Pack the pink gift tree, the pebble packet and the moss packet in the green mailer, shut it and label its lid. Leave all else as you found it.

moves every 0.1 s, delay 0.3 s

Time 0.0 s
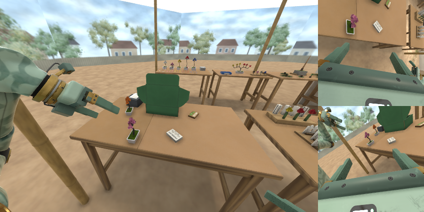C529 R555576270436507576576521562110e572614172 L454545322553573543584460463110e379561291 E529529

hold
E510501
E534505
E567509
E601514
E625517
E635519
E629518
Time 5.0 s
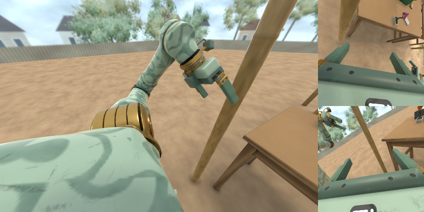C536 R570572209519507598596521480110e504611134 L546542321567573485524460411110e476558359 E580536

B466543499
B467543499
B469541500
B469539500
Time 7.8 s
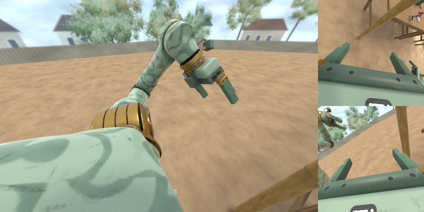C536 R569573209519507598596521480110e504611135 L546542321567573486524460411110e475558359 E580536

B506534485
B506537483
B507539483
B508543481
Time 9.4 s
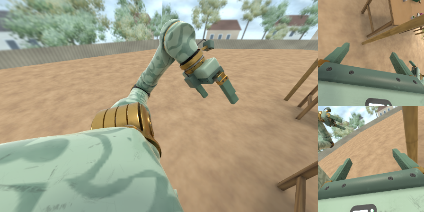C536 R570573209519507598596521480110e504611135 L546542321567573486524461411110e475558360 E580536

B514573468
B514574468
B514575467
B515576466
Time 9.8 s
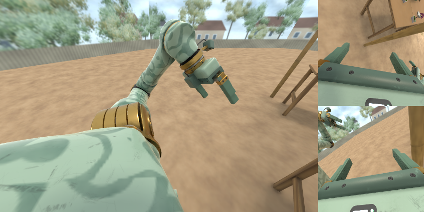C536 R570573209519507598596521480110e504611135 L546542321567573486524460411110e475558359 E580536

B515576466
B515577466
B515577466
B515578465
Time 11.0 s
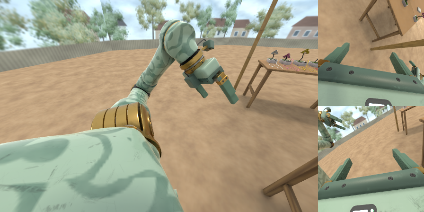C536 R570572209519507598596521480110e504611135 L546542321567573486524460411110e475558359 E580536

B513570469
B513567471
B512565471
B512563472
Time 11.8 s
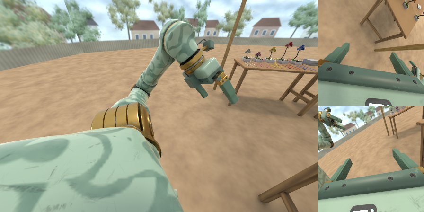C536 R570572209519507598596521480110e504611135 L546542321567573486524460411110e476558359 E580536

B510551478
B509548479
B508545480
B507542481
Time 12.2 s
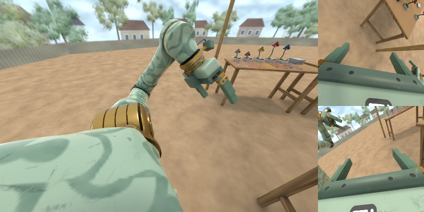C536 R570572209519507598596521480110e504611135 L546542321567573486524460411110e475558359 E580536

B507539483
B507537484
B506533485
B505529487
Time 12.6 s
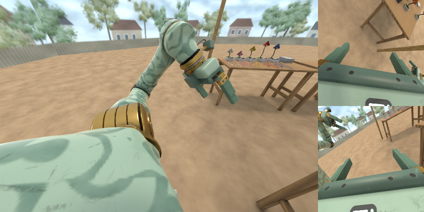C536 R570573209519507598596521480110e504611135 L546542321567573486524460411110e476558359 E580536

B504525489
B504521491
B503518492
B502514494
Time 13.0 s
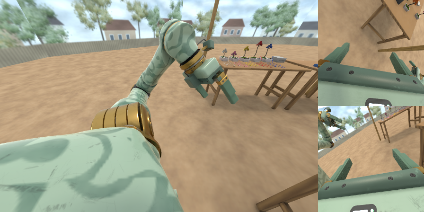C536 R570572209519507598596521480110e504611135 L546542321567573486524460411110e475558359 E580536

B502510495
B501506497
hold
B501501500
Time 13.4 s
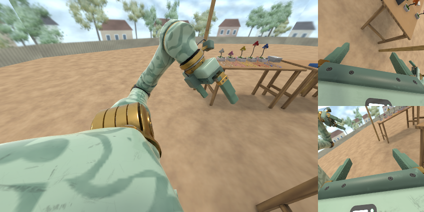C536 R570572209519507598596521480110e504611135 L546542321567573485524460411110e476558359 E580536

B502502500
B504503499
B505504498
B507505498
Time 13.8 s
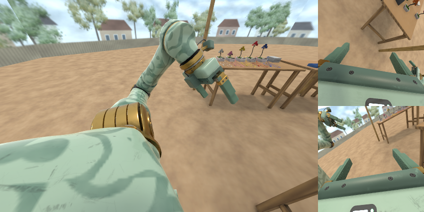C536 R569573209519507598596521480110e504611135 L546542321567573486524460411110e475558359 E580536

B508506498
B510507497
B511508497
B512509496
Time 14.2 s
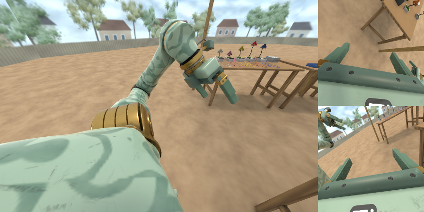C536 R570572209519507598596521480110e504611135 L546542321567573486524460411110e475558359 E580536

B514511496
B516512496
B517513495
B518513495
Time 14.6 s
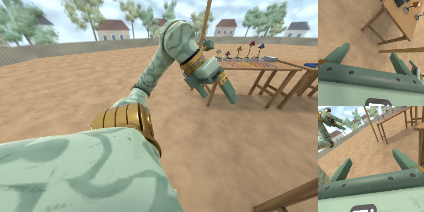C536 R570572209519507598596521480110e504611135 L546542321567573486524460411110e476558359 E580536

B519514494
B521515494
B522516494
B523517494
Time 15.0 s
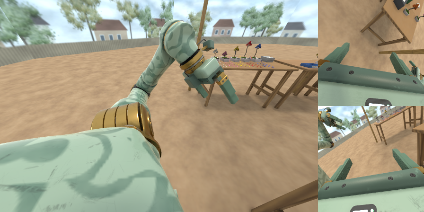C536 R570572209519507598596521480110e504611135 L546542321567573486524460411110e476558359 E580536

B524518493
B525519493
B527519493
B528520492
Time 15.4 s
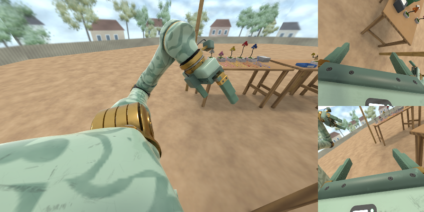C536 R570572209519507598596521480110e503611134 L546542321567573486524460411110e474558358 E580536

B528520492
B528521492
B529522492
B531523491
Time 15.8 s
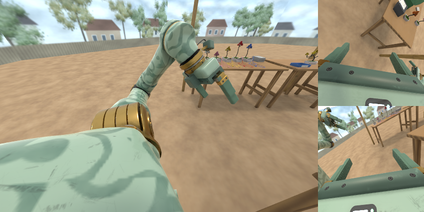C536 R569573209519507598596521480110e504611135 L546542321567573486524460411110e475558359 E580536

B531523491
B532523491
B532523491
B532523491
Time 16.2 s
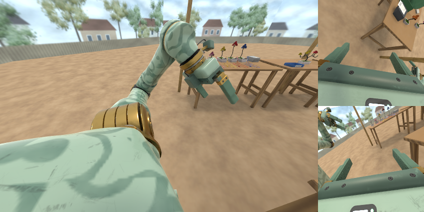C536 R569573209519507598596521480110e504611135 L546542321567573486524460411110e475558359 E580536

B532524491
B533524491
B533524491
B533524491
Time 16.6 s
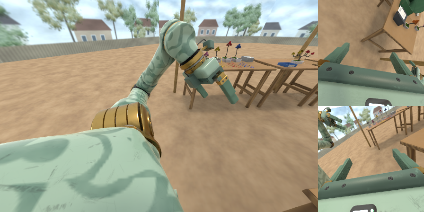C536 R570573209519507598596521480110e503611133 L546542321567573486524460411110e474558358 E580536

B533524491
B533524491
B533524491
B533524490
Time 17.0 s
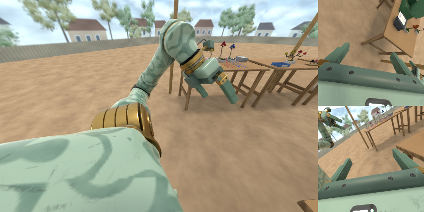C536 R570572209519507598596521480110e504611135 L546542321567573486524460411110e475558359 E580536

B532523491
B532524491
B531523491
B531523491
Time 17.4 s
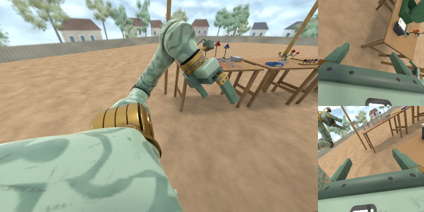C536 R570572209519507598596521480110e504611135 L546542321567573486524460411110e476558359 E580536

B530522492
B529521492
B528521492
B528521492
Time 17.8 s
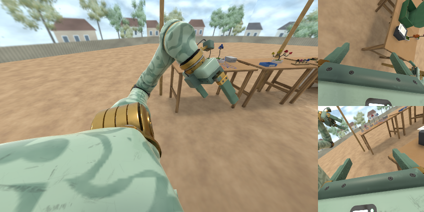C536 R569573209519507598596521480110e503611134 L546542321567573486524460411110e474558358 E580536

B527520492
B527519493
B526519493
B524518493
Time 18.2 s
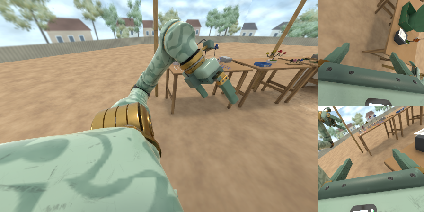C536 R570572209519507598596521480110e504611135 L546542321567573486524460411110e475558359 E580536

B523517493
B522516494
B521515494
B520514494
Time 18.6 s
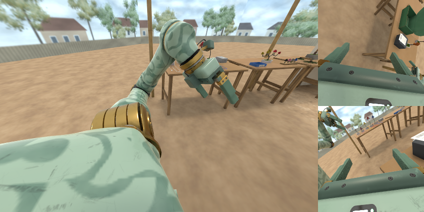C536 R570572209519507598596521480110e504611135 L546542321567573486524460411110e476558359 E580536

B518514495
B517513496
B516512496
B514510496
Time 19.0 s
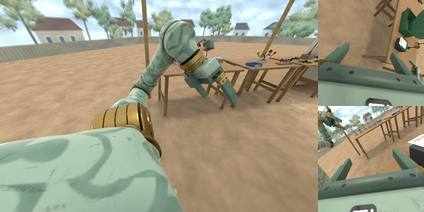C536 R569573209519507598596521480110e504611135 L546542321567573486524460411110e475558359 E580536

B512509496
B511508497
B510507497
B509506498
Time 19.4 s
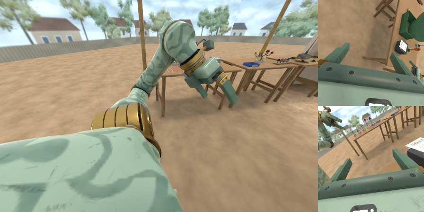C536 R569573209519507598596521480110e504611135 L546542321567573486524460411110e475558359 E580536

B507505498
B505504498
B503503499
B502502500
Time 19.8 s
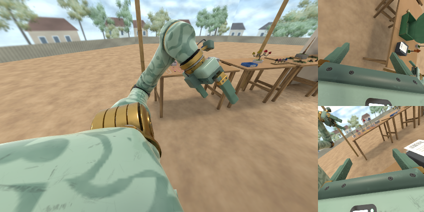C536 R569573209519507598596521480110e504611135 L546542321567573486524460411110e475558359 E580536

hold
hold
hold
E497500
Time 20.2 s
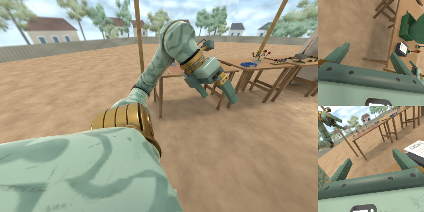C536 R570573209519507598596521480110e504611135 L546542321567573486524460411110e475558359 E580536

E481501
E455503
E423505
E393507
E368508
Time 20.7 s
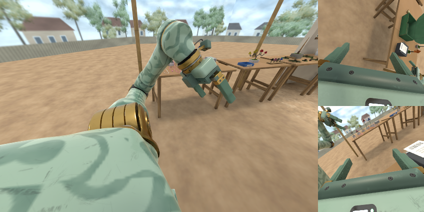C537 R571572217509507599597521490110e513611136 L536542325568573492533460414110e462558356 E574536

E349510
E336511
E333511
E339510
